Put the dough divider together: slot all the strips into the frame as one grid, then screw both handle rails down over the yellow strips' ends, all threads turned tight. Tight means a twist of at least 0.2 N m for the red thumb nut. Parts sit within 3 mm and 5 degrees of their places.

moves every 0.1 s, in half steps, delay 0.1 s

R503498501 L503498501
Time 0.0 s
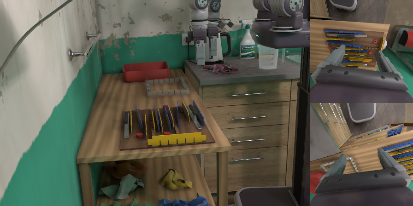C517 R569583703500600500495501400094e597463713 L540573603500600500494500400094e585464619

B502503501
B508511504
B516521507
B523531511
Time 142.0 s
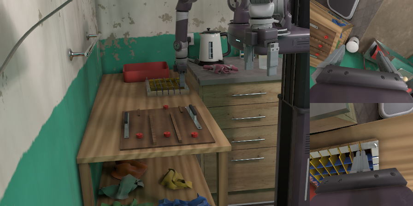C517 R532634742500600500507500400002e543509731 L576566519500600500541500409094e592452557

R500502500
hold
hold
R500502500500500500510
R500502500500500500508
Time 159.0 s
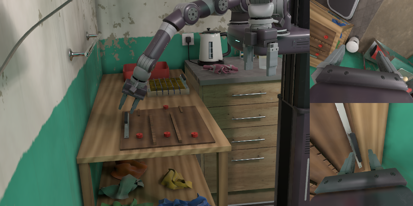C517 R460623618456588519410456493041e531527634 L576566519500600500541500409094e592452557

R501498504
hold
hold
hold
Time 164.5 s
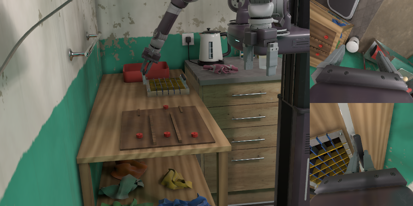C517 R480610747456588518410456494018e545509711 L576566519500600500541500409094e592452557

R515510596503500501500
R514528574
R510542545
R506538521
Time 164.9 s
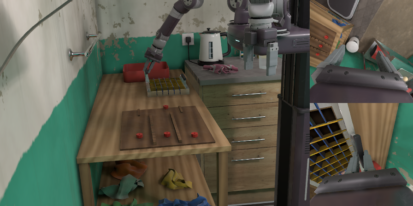C517 R482616763456588518410456494018e547519720 L576566520500600500541500409094e592452557

R502526506
R499512498
hold
hold
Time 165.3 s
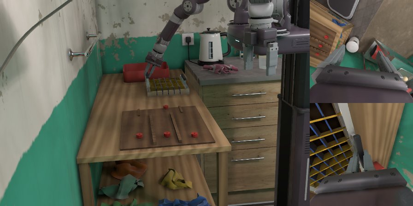C517 R482620765456588519410456494018e547523720 L576566519500600500541500409094e592452557

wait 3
R503496497
R502496495
hold
hold
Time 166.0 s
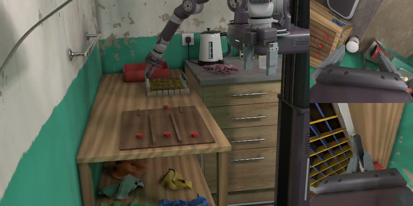C517 R482620764456588519410456494018e547523720 L576566519500600500541500409094e592452557

hold
R503504501499500498500
R504510501501500496500
R504514501
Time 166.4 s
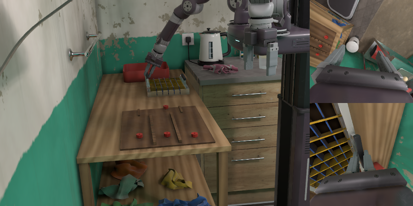C517 R483621764457588519410457494018e546523720 L576566519500600500541500409094e592452557

R502514499
hold
R502500499
hold
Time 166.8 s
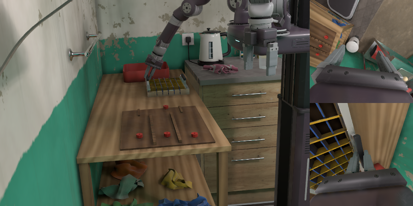C517 R483624764457588519410458493018e546525721 L576566519500600500541500409094e592452557

hold
R502504499
R502512499
R502516499
R502512499
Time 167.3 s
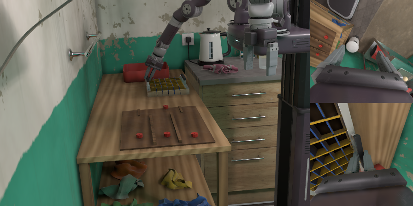C517 R483626764457588519410458494018e545527721 L576566519500600500541500409094e592452557

R504506499
hold
hold
hold
R502502499500502500524
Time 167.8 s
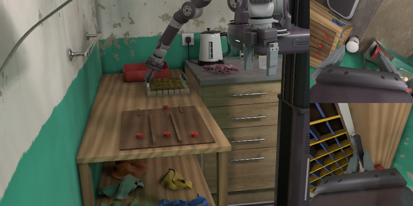C517 R483627764457588519410457493018e546528721 L576566519500600500541500409094e592452557

hold
R502502499
hold
R502490499
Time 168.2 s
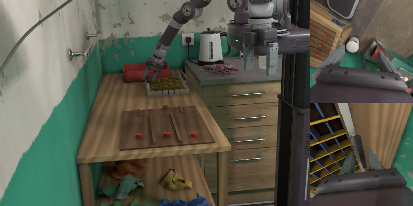C517 R483628764457588520410458494042e545529721 L576566519500600500541500409094e592452557

R502476499
R504456494
R505436485499500498500
R510436462497500497500
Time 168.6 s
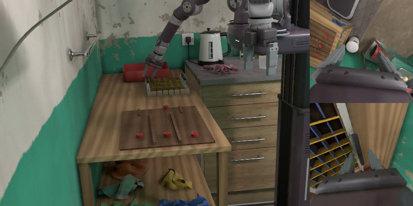C517 R483619763457588520410458494042e546520720 L576566519500600500541500409094e592452557

R518460432494500496500
R524482406492500494500
R528494394488502491500
R530500389488502491500
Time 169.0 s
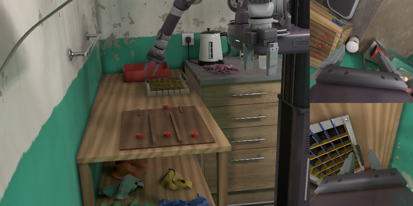C517 R487614748460590516408460496042e546510714 L576566519500600500541500409094e592452557

R530502387488502491500
R530502387488500491500
R530500387487500494500
R530500387487500494500
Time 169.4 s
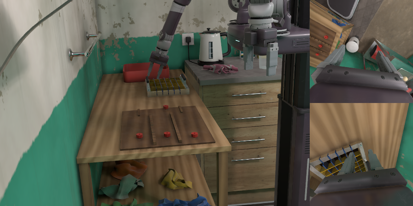C517 R493614722466594508406466501042e546502701 L576566519500600500541500409094e592452557

R529502385488500491500
R530502387488500491500
R530500387487500492500
R530500387487500492500
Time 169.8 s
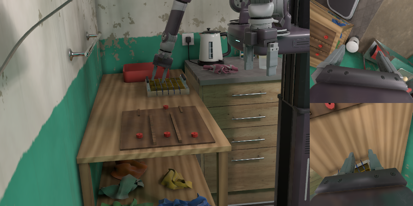C517 R498615701471596502405470504042e546498692 L576566519500600500541500409094e592452557

R530500387489500493500
R530500387489500493500
R529500385487500492500
R530502387487498492500
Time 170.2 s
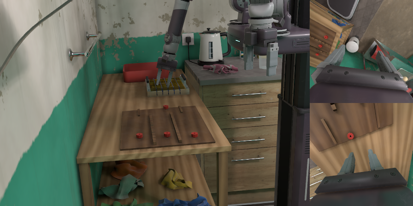C517 R505615674476597494403476506042e546495677 L576566519500600500541500409094e592452557

R529500385487498492500
R530500387487500492500
R530500387487500494500
R530500387487498494500
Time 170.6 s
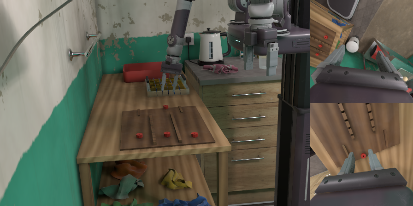C517 R510615653481597487402481508042e547495668 L576566519500600500541500409094e592452557

R530498387487498492500
R530498387487498492500
R530498387487498492500
R530498387487498494500
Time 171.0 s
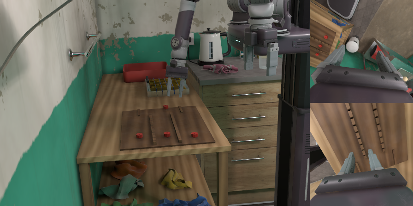C517 R516615626486597478401488508042e549496651 L576566519500600500541500409094e592452557

R530498389487498494500
R530498387487498492500
R530498387487498492500
R530498387489498493500
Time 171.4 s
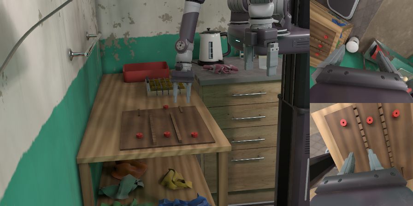C517 R522615602491595471401493508042e551498639 L576566519500600500541500409094e592452557

R530498389489498493500
R530502394487496494500e515528452
R528512401487496494500
R522530424490498495500 Le497494491
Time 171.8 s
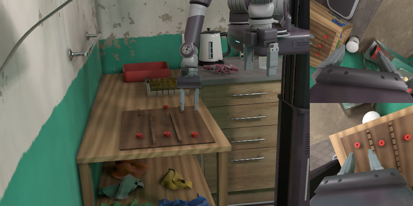C517 R528617580496593464400498506042e554504627 L576566519500600500541500409094e593453558

R512552455
R505558479
R504546492497500499500
R502524499
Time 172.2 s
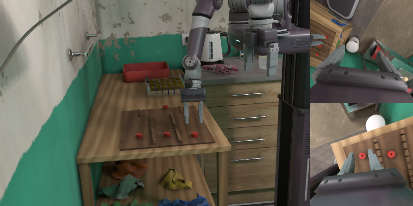C517 R529627573498593462400500506042e554515623 L576566519500600500541500409094e592452557

hold
hold
hold
hold
hold
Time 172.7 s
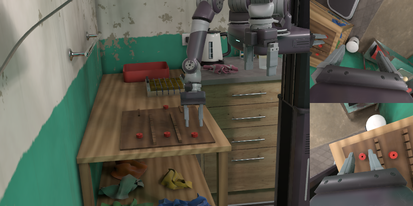C517 R529629573498592462400500506042e554516623 L576566519500600500541500409094e592452557

hold
R501500504
hold
R501498504
hold
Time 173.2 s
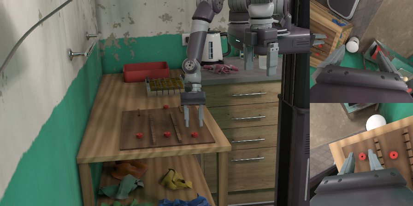C517 R529629573498592462400500506042e554517623 L576566519500600500541500409094e592452557

hold
R501508504
R502518506
R502524506
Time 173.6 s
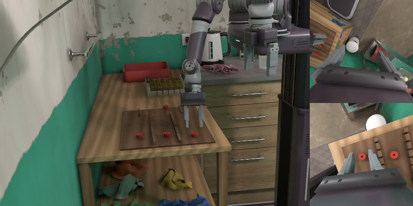C517 R529630574498592462400500506042e554517623 L576566519500600500541500409094e592452557

R504528505
R503528503
R503524503
R501516502
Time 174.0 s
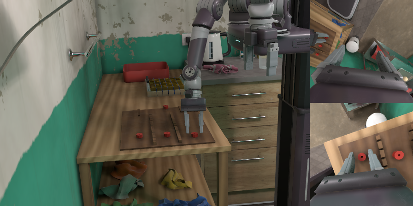C517 R530637574498592462400500506042e554524624 L576566519500600500541500409094e592452557

R501506502
hold
hold
hold
R501498502500500500475
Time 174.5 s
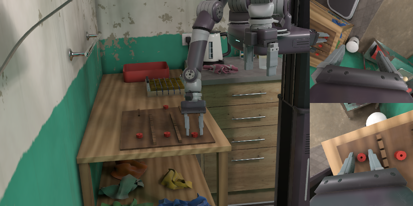C517 R529638574498592462400500506042e554525624 L576566519500600500541500409094e592452557

hold
hold
hold
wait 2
R503486501
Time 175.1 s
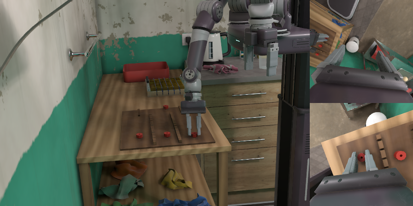C517 R529638574498592462400500506025e554525624 L576566519500600500541500409094e592452557

R503470501
R501442502
R502420506
R503416514500502500500
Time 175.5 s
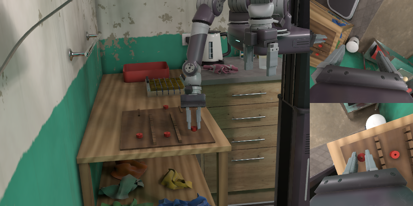C517 R529629574497592461400500506025e554519624 L576566519500600500541500409094e592452557

R502424525500506500500
R504450552502512499500
R505476579502520499500
R503492599500526500500
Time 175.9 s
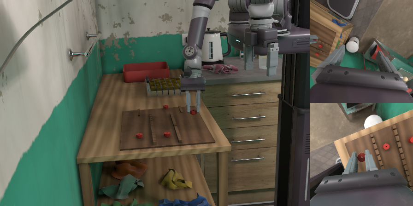C517 R530616584494592462401499515025e557503632 L576566519500600500541500409094e592452557

R503498609500528500500
R504500613502528499500
R504502613502530499500
R504502613502530499500
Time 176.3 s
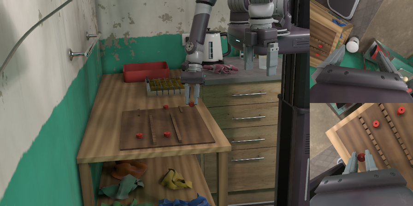C517 R531616607486592464407500536025e563501649 L576566519500600500541500409094e592452556

R504500613502530499500
R503502614503530501500
R501502616501530502500
R503500616502528499500
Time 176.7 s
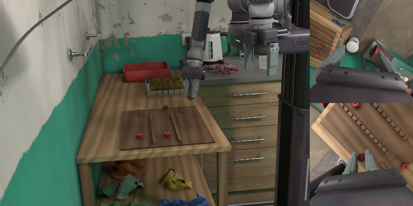C517 R532616631479592467416500555025e561496659 L576566519500600500541500409094e592452556

R503500616502530499500
R504502618503530501500
R503502616503530501500
R504500618503530501500
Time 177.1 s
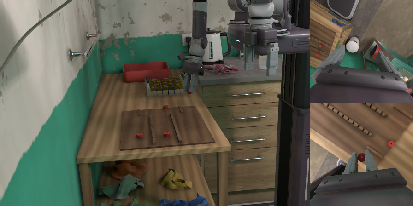C517 R532616651473592471428501569025e559494668 L576566519500600500541500409094e592452556

R504500618503530501500
R506500619504530499500
R506500617504530499500
R506500617502530499500
